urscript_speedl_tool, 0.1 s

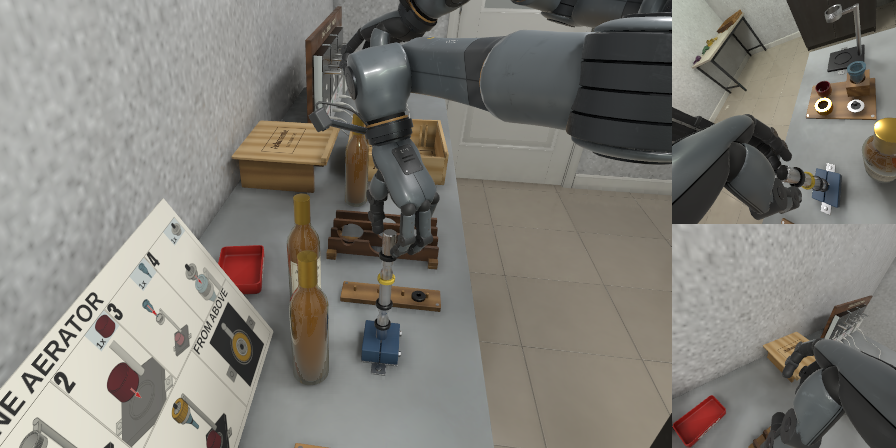R 38 235 813, -39 91 -15, -36 0 93, 28, tips 17 16 108, 27 77 109, 6 44 75, -13 40 67. L 80 382 559, -11 98 14, -58 -18 79, 34, tips 17 -22 123, 26 -72 124, 6 -72 124, -13 -40 67. Camera 616, 0 54 84, 100 -1 0

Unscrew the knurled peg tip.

speedl(in_tool([0.000, 0.000, 0.000, 0.00, 0.00, 0.00]), a=5) # right
rq_move(180) # right
set_thumb([0.000, 0.000, 0.000]) # right
set_index([0.000, 0.000, 0.000]) # right
set_middle([0.000, 0.000, 0.000]) # right
set_ring([0.000, 0.000, 0.000]) # right
speedl(in_tool([0.000, 0.000, 0.000, 0.00, 0.00, 0.00]), a=5) # left
rq_move(169) # left
set_thumb([-0.001, -0.015, 0.000]) # left
set_index([-0.001, 0.017, 0.000]) # left
set_middle([0.000, 0.010, 0.000]) # left
set_ring([0.000, 0.000, 0.000]) # left
